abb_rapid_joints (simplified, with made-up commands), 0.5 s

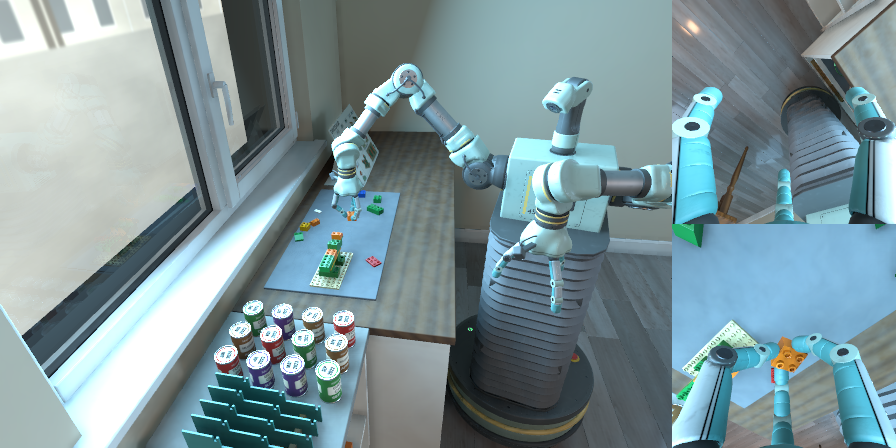R joints 2 141 -57 107 -46 52 7, 202 -613 126, -1 0 -100, -52 86 1, 23, tips 0 -14 142, 20 7 145, -21 9 145. L joints 118 6 -98 72 -100 115 -63, 510 -15 240, 0 0 -100, 0 -100 0, 142, tips 0 82 147, 71 -41 147, -71 -41 147. Torso joints 232. Base. Camera 1325 -52 841, -75 -41 -51, -44 89 -7
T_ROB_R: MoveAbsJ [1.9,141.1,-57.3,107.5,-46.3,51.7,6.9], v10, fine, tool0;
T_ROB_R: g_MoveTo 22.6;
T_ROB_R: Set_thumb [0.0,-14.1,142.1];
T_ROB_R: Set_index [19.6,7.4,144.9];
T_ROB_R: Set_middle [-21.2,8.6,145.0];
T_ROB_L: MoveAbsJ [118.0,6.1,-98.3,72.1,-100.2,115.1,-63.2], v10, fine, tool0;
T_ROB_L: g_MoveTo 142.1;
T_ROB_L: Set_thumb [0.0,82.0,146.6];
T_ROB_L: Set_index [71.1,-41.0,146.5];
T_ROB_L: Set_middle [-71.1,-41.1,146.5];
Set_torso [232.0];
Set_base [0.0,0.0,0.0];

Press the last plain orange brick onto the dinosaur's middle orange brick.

T_ROB_R: MoveAbsJ [-11.7,130.5,-23.3,87.8,-64.0,74.6,-41.4], v300, fine, tool0;
T_ROB_R: g_MoveTo 7.5;
T_ROB_R: Set_thumb [0.0,-8.2,139.2];
T_ROB_R: Set_index [-13.4,1.4,125.9];
T_ROB_R: Set_middle [11.2,1.1,127.0];
Set_base [0.2,0.1,0.0];
